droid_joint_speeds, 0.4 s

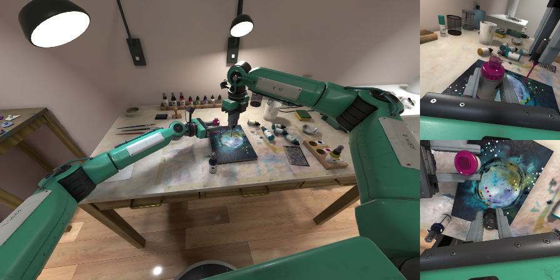R joints 99 41 -89 93 -83 96 -157, 628 -220 142, 0 0 -100, 48 -88 0, 22. L joints 70 16 -79 79 121 -18 129, 697 -166 92, 27 -95 -17, -96 -28 2, 32. Torso joints 479. Base. Camera 139 -18 498, 74 -15 -66, -20 -98 0

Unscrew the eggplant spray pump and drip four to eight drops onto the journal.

[0.00, 0.01, 0.00, 0.01, 0.00, 0.00, 0.00, 1.00, 0.00, 0.00, 0.00, 0.00, 0.00, 0.00, 0.00, 0.80, 0.000, 0.000, 0.000, 0.000]
